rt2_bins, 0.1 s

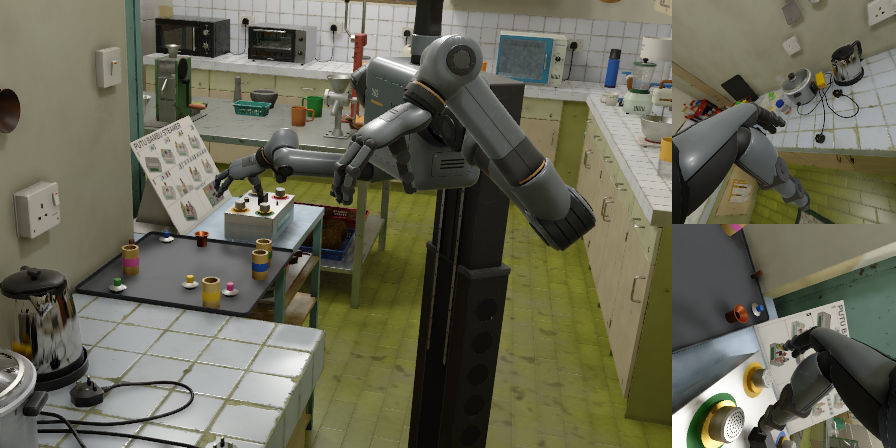R 299 -557 134, -7 -53 -85, 96 -26 8, 96, tips 17 -13 122, 29 106 123, 6 106 124, -13 40 66. L 381 472 458, 0 0 -100, -100 0 0, 96, tips 17 13 122, 29 -106 123, 6 -107 125, -18 -107 121. Base. Camera 879 1476 791, -38 -87 -33, -92 38 5

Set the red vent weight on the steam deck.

0 131 124 133 130 128 128 0 128 132 129 128 128 128 128 126 128 128 128 128 128 128 128 128 128 128 0 128 128 128 128 128 128 128 128 128 128 128 128 128 128 128
